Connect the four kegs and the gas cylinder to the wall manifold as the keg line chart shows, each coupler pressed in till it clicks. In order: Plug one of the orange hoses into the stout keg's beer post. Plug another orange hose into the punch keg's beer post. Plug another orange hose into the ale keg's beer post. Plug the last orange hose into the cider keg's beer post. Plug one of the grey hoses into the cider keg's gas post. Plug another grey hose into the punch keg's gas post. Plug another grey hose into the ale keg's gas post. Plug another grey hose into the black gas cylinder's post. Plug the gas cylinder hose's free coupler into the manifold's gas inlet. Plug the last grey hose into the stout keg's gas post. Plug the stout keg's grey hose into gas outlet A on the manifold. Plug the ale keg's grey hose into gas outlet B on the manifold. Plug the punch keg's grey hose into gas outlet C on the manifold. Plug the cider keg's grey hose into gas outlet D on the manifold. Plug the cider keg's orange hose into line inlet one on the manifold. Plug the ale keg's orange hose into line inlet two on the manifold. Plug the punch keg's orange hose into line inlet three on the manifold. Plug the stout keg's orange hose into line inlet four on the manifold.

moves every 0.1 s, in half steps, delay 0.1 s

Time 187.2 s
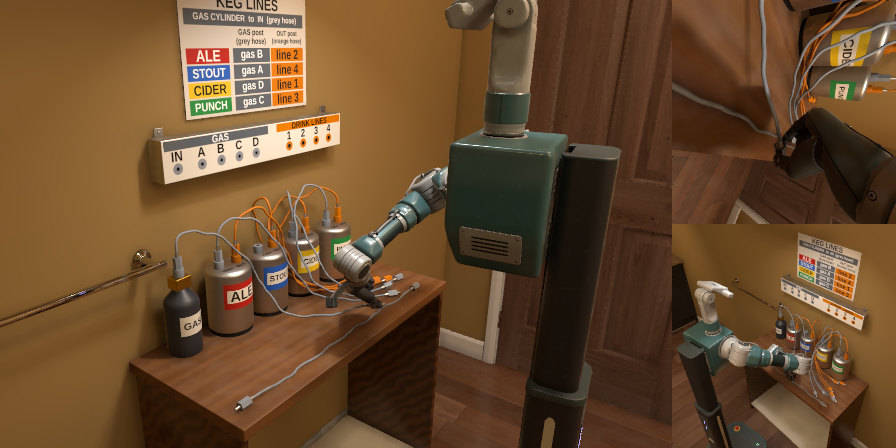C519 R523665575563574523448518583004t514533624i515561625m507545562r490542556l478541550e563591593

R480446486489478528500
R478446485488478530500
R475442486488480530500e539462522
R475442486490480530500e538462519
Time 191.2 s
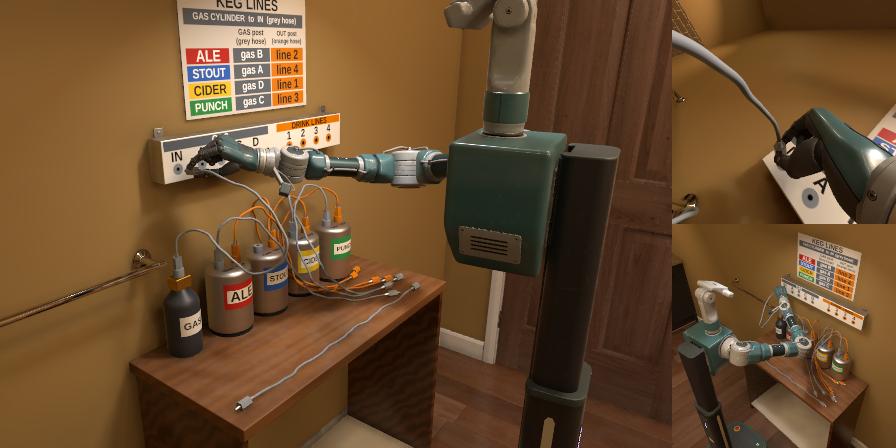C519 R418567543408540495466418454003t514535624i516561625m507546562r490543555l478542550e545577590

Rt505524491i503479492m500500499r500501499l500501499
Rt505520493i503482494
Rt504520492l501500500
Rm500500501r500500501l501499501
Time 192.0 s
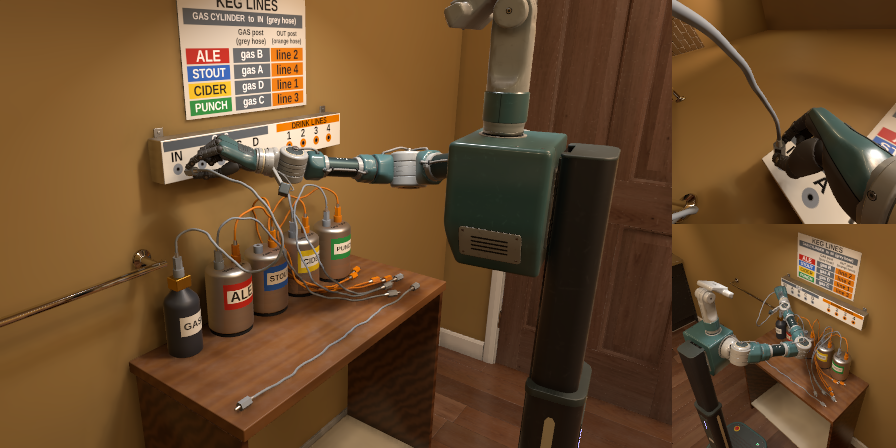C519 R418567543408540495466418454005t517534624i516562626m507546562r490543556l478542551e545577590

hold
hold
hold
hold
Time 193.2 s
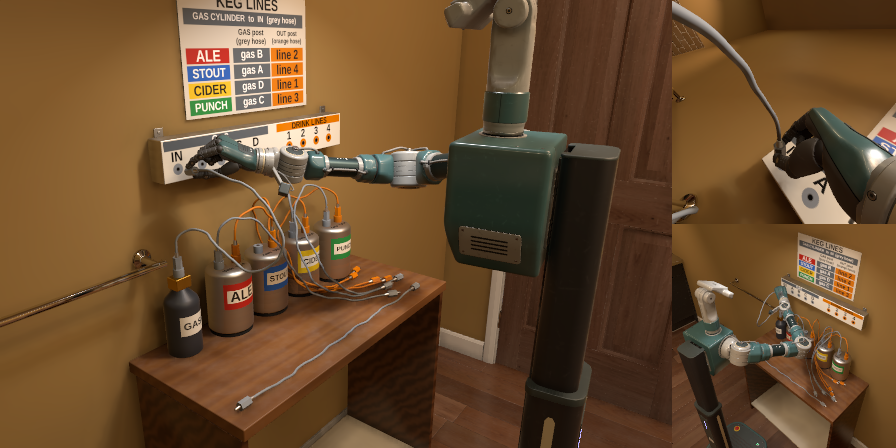C519 R418567543408540495466418454005t516534624i515562626m507546562r490543556l478542551e545577590

hold
hold
hold
hold
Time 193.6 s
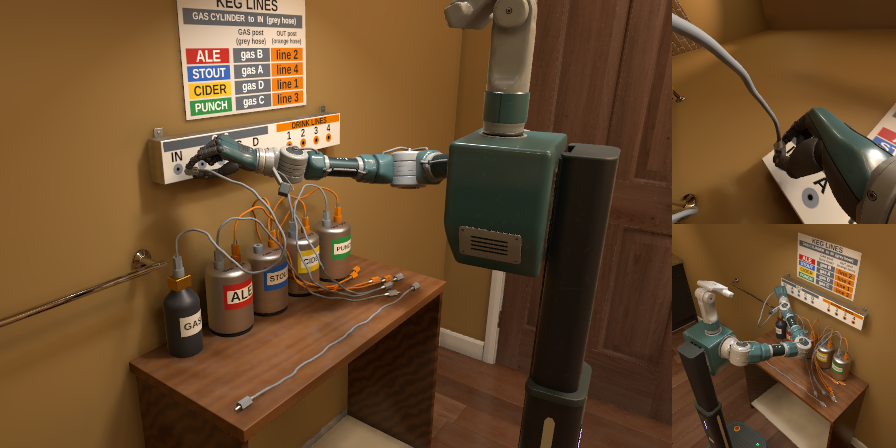C519 R418567543408540495466418454005t515534624i515562625m507546562r490543556l478542551e545577590

hold
hold
hold
hold
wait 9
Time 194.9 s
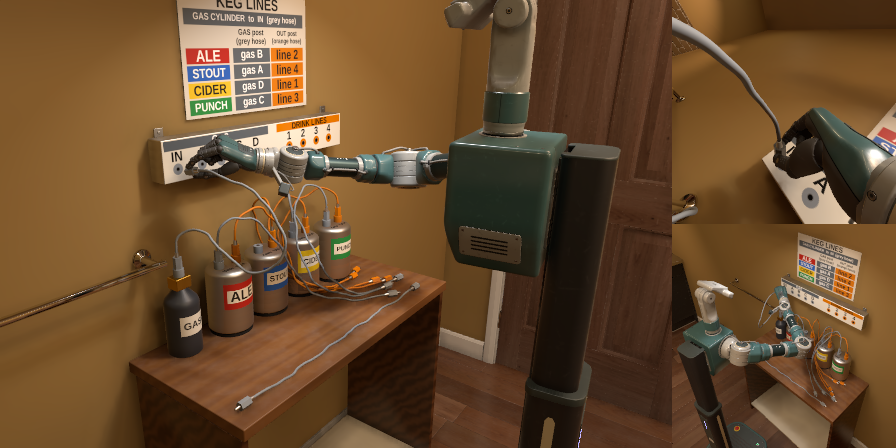C519 R418567543408540495466418454005t515534624i515562625m507546562r490543556l478542551e545577590

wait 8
Rt503521492
hold
hold
R499498497502500501500
R496500499505498504500
R491500501508498512500
R488504504512496518500t503523490i504480492
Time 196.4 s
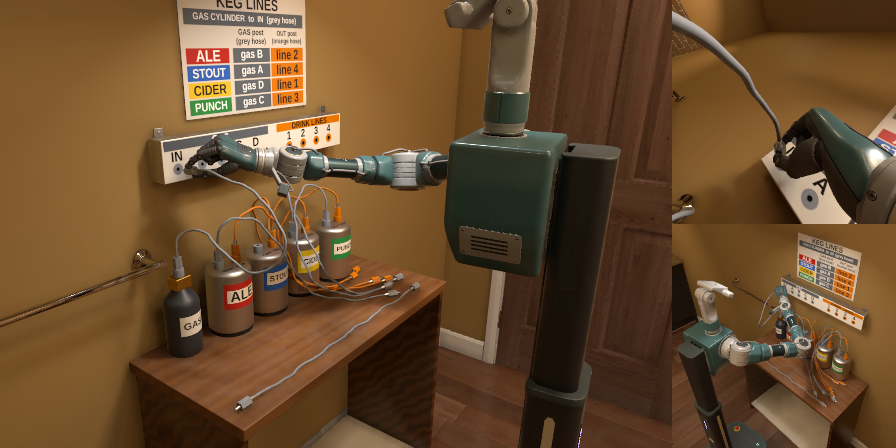C519 R417567543408538495468418452005t515534624i515562625m507546562r490543556l478542551e545578589

R489506506513498516500t503527488i504476490
R491506505510498513500t504531485i505472487
R497500501507500509500t504529487i504474488
Rt505530486i505472487
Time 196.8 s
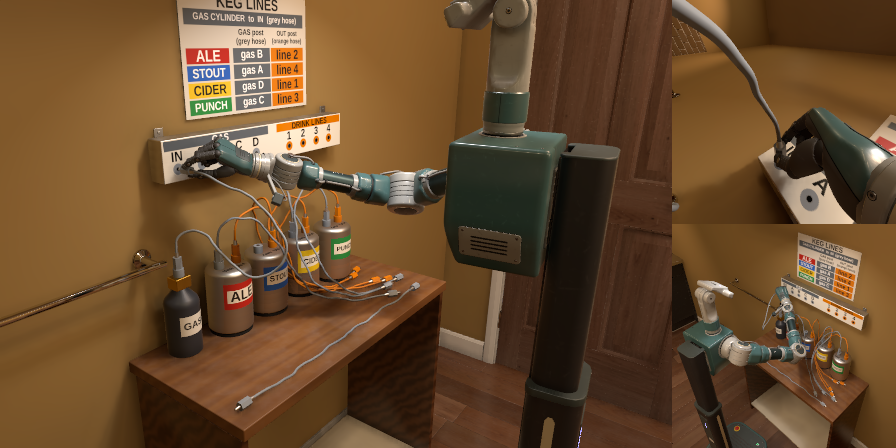C519 R415567545404529496478419446004t514535624i516561625m507546562r490543556l478542551e543591582

Rt505528488i505474489
Rt504521492i503482494r500500499
hold
hold
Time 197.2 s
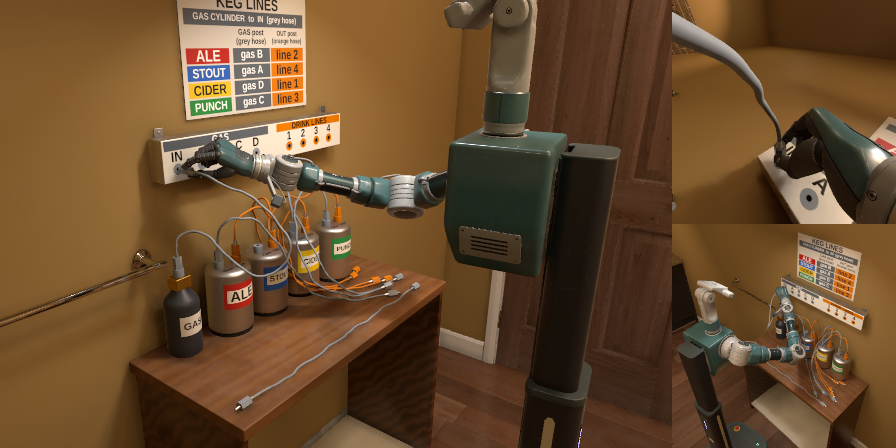C519 R415567545404527497479419445004t514534624i515562625m507546562r490543556l478542551e543593581

hold
hold
hold
hold
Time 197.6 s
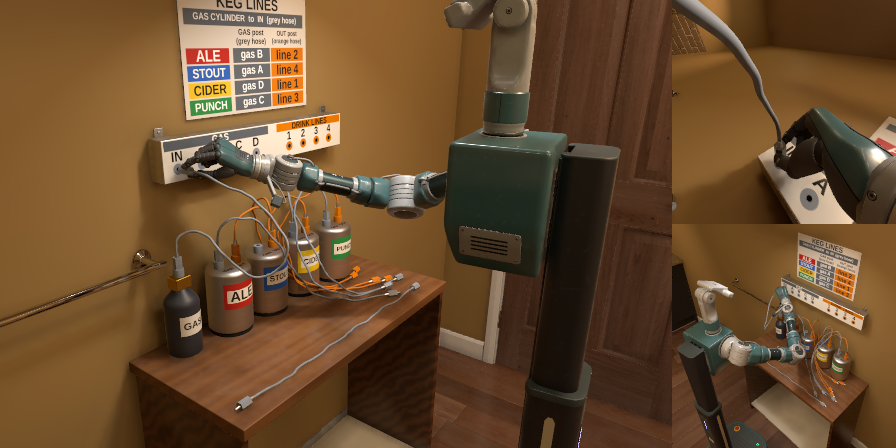C519 R415567545404528497479419445004t514534624i515562626m507546562r490543555l478542551e543593581

hold
hold
hold
hold
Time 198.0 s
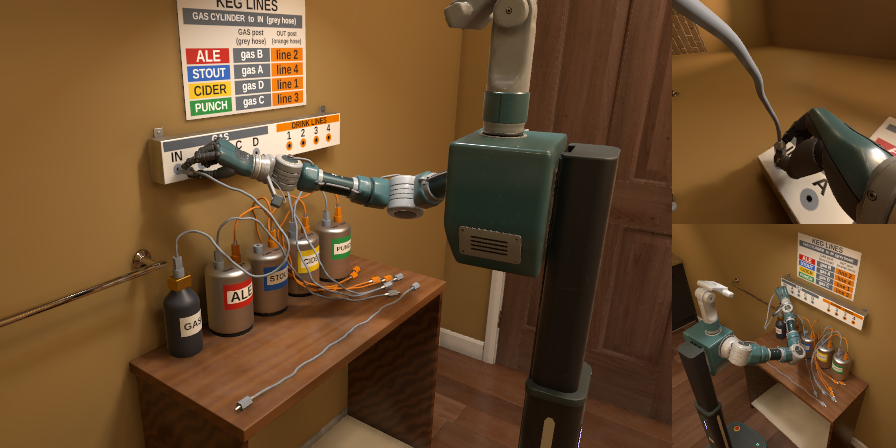C519 R415567545404528497479419445004t514534624i515562626m507546562r490543555l478542551e543593581

hold
hold
hold
hold
hold
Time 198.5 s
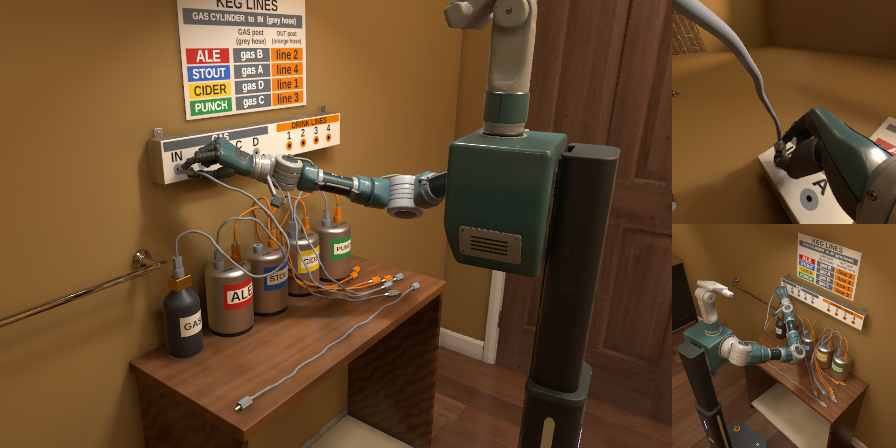C519 R415567545404527497479419445004t514535624i515562626m507546562r490543555l478542551e543593581

hold
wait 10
R498500499
R497502503500502500500
R494502504
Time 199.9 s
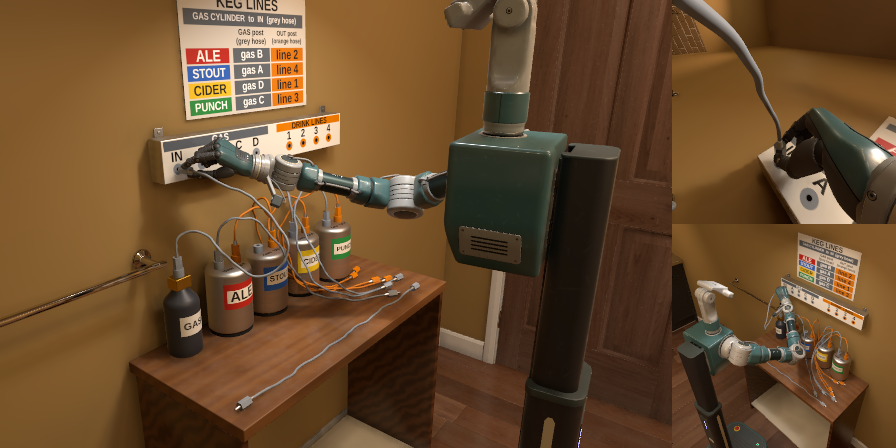C519 R415567545404528497479419445004t515535624i515562626m507546562r490543555l478542551e543593581

R492500503
R492500503
R491500505
R493500506t504522491i504479492
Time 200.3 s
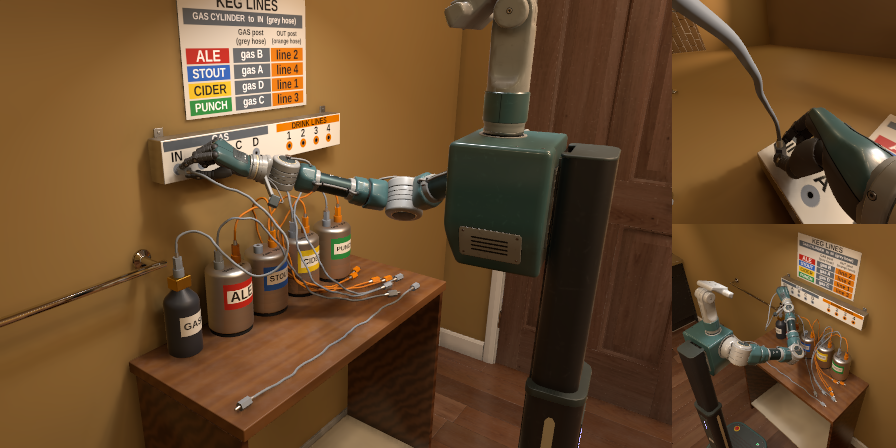C519 R413568546404527498478419445004t515535624i515562626m507546562r490543555l478542551e542594579

R493502508t504526489i505475489
R493502506t504530487i505471487
Rt504533483i506468484
Rt505537480i508465481
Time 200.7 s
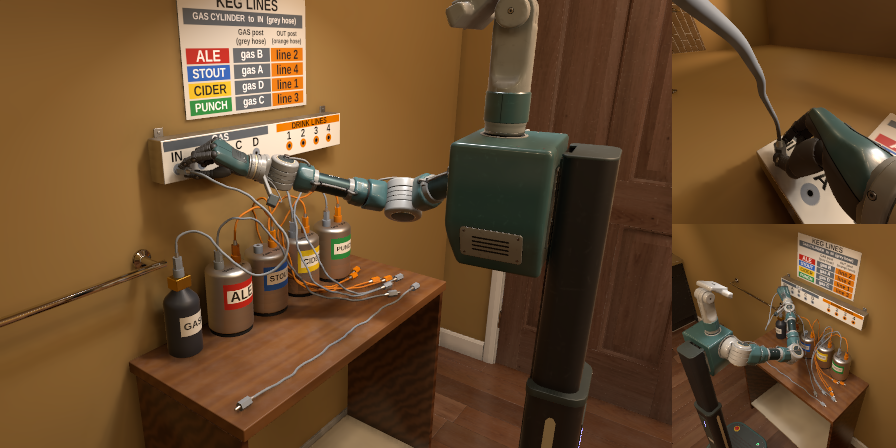C519 R412568547404527497479419445004t516535624i515562625m507546562r490543555l478542551e541594578

Rt505540477i508462478
Ri508461478
Rt505539478
hold
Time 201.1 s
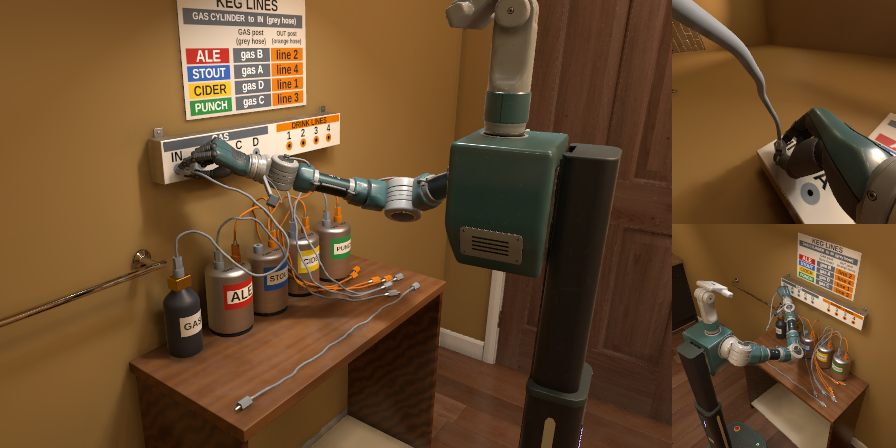C519 R412568547404527497479419445003t516536623i515562625m507546562r490543555l478542551e541594578

hold
hold
hold
hold
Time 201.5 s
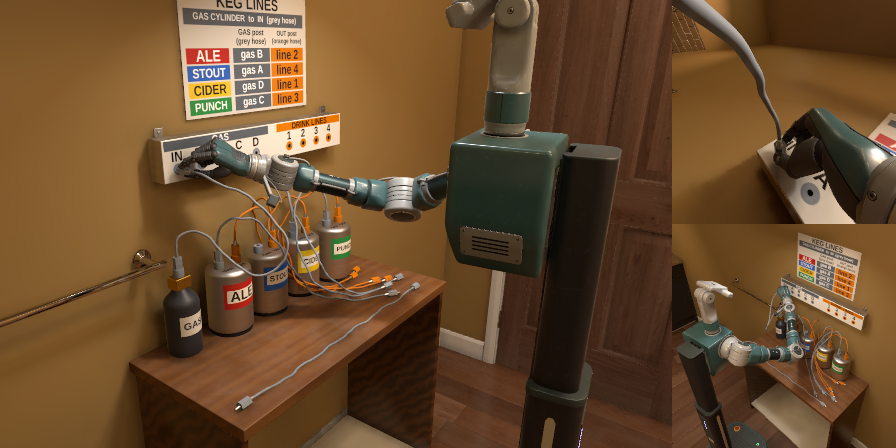C519 R412568547404527497479419445003t516536623i515562625m507546562r490543555l478542551e541594578

R494502504
R490504509
R487504512
R485504516
R483506517
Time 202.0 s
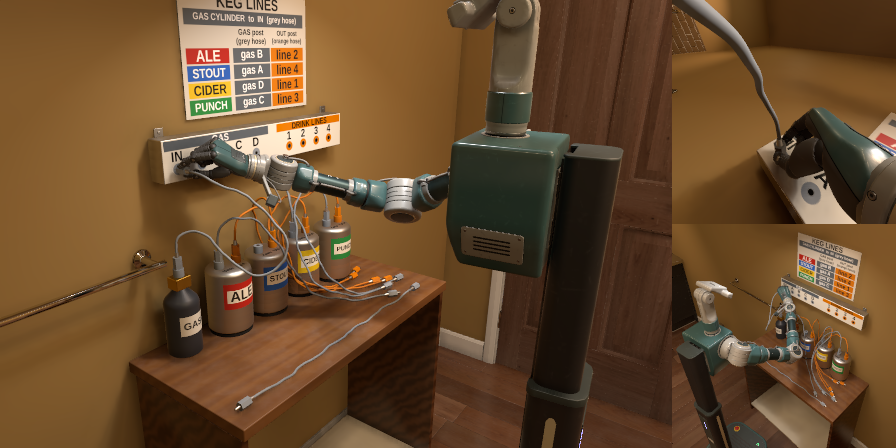C519 R412568548404527497479419445003t517536623i515562625m507546562r490543555l478542551e540594578

R482508519
R483508515
Rt504537479i509460477
R487506512499504497500
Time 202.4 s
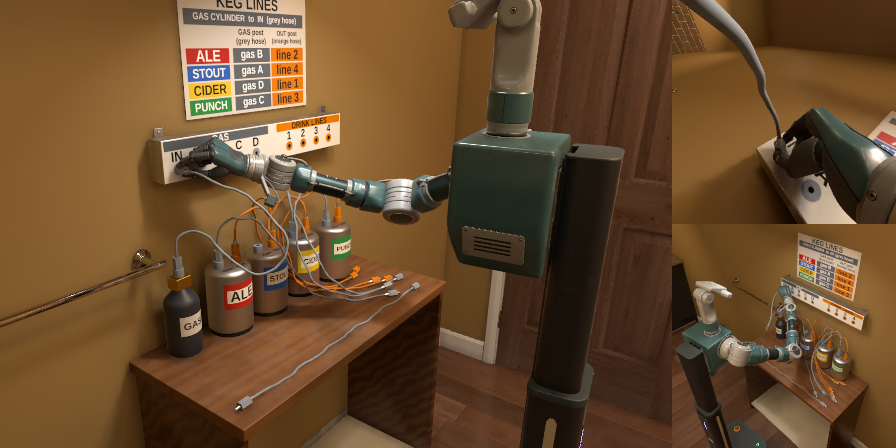C519 R411568549404527496479419445002t517537623i515563625m507546562r490543555l478542551e539595576

hold
hold
hold
hold
hold
